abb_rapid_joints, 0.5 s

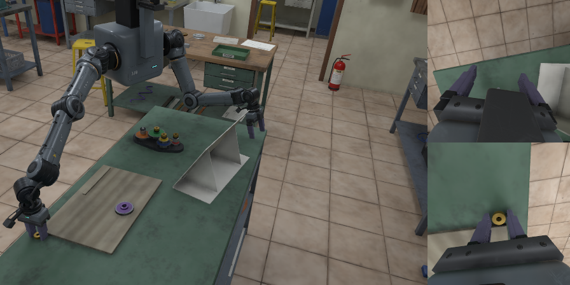R joints 73 58 -135 18 -51 49 -41, 369 -793 15, 0 0 -100, -92 -39 0, 36. L joints 24 0 11 92 -9 -96 -2, 608 311 76, 34 0 -94, 0 -100 0, 94. Torso joints 463. Base. Camera 1355 -1163 1031, -48 69 -54, 79 61 8
T_ROB_R: MoveAbsJ [73.0,57.8,-134.6,17.8,-51.3,49.2,-40.8], vmax, fine, tool0;
T_ROB_R: g_MoveTo 36.2;
T_ROB_L: MoveAbsJ [23.5,-0.1,11.2,92.1,-9.2,-95.6,-2.0], vmax, fine, tool0;
T_ROB_L: g_MoveTo 94.0;
Set_torso [462.7];
Set_base [0.0,0.0,0.0];

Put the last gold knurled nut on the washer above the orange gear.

T_ROB_R: MoveAbsJ [75.0,57.8,-136.0,17.6,-53.2,49.8,-42.2], vmax, fine, tool0;
T_ROB_R: g_MoveTo 0.0;
T_ROB_L: MoveAbsJ [23.5,-0.1,11.2,92.0,-9.2,-95.6,-1.9], vmax, fine, tool0;
Set_base [0.0,0.1,0.0];
